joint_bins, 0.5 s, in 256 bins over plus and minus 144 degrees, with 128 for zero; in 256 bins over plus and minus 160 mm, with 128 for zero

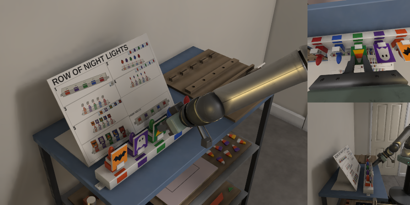R joints -45 48 -26 82 -36 32 -95, 714 218 985, 63 -32 -71, 45 90 0, 24. Torso joints 537. Base. Camera 493 1015 1703, 24 -76 -61, -95 -30 0

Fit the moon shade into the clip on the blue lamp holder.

122 124 121 138 131 125 138 55 129 128 128 128
